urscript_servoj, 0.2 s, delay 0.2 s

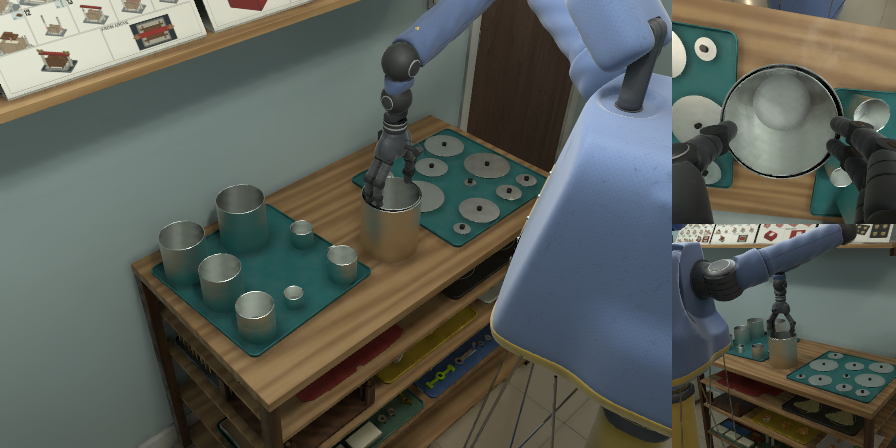R joints 115 43 -125 128 -66 4 90, 598 -229 1038, 0 0 -100, 18 98 0, 112, tips 0 -69 177, 15 65 179, -15 65 179. Torso joints 805. Base. Camera -87 1060 2081, 43 -65 -63, -83 -55 -1
servoj([2.0057, 0.7536, -2.1820, 2.2286, -1.1437, 0.0672, 1.5715])
rq_move(68)
set_thumb([0.000, -0.069, 0.177])
set_index([0.015, 0.065, 0.179])
set_middle([-0.015, 0.065, 0.179])
set_torso([0.805])
set_base([0.000, 0.000, 0.0000])

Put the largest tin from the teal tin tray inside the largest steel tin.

servoj([2.0069, 0.7528, -2.1812, 2.2293, -1.1448, 0.0684, 1.5728])
rq_move(51)
set_thumb([0.000, -0.073, 0.176])
set_index([0.015, 0.072, 0.178])
set_middle([-0.015, 0.071, 0.178])
